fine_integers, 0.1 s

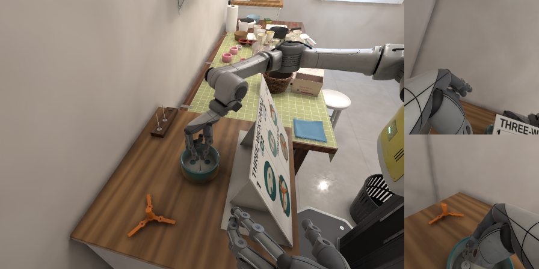R 633 206 93, -23 43 -87, 87 49 0, 0, tips 17 42 134, 18 59 135, 7 47 78, -11 43 70. L 403 416 278, 49 -76 -44, -87 -45 -19, 104, tips 9 10 133, 25 -112 135, 6 -113 135, -11 -113 131. Base. Camera 445 586 599, 31 -65 -70, -91 -42 -1
63320,20559,9294,-13579,-23138,-3572,0,1709,4190,13446,1767,5899,13528,680,4727,7846,-1064,4338,6953,40290,41568,27754,19415,-13526,13686,10370,877,990,13309,2492,-11247,13484,649,-11253,13532,-1138,-11315,13132,0,0,0

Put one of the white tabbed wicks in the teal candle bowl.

63270,20585,9037,-13590,-23137,-3573,0,1709,4277,13369,1782,5825,13565,678,4724,7834,-1066,4339,6994,40255,41574,27756,19407,-13538,13709,10370,877,986,13311,2492,-11248,13484,649,-11251,13532,-1138,-11315,13132,15,-3,-2
